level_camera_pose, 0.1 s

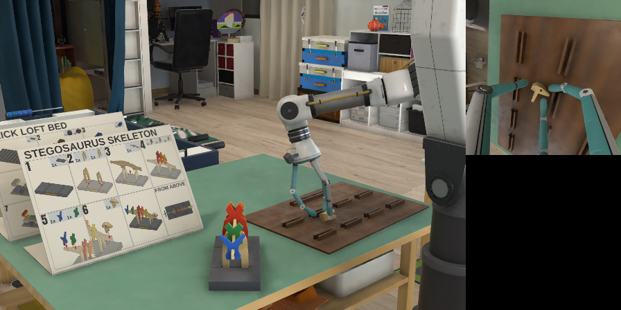R 235 586 1506, 27 94 -20, -36 29 89, 43, tips 0 -45 200, 17 10 199, -17 10 199. Base. Camera 1377, 0 27 96, 100 1 0
R559647627527594480464529589043t500500500i500500500m500500500 B500500500

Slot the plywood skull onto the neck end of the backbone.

R559648626527594480464529589043t500500499
